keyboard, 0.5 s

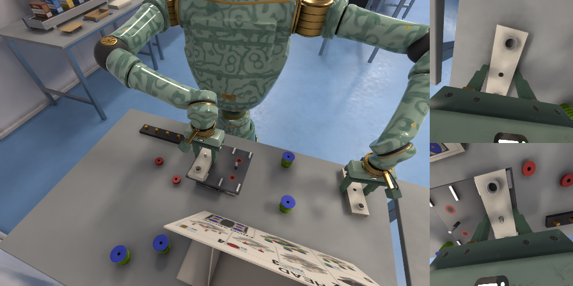R -44 564 429, -1 100 0, -93 -1 36, 47. L 429 636 342, 1 100 0, -98 1 19, 58. Base. Camera 655, -2 76 65, 100 3 0

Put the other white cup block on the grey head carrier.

R> w1 z15 L> f1 x27
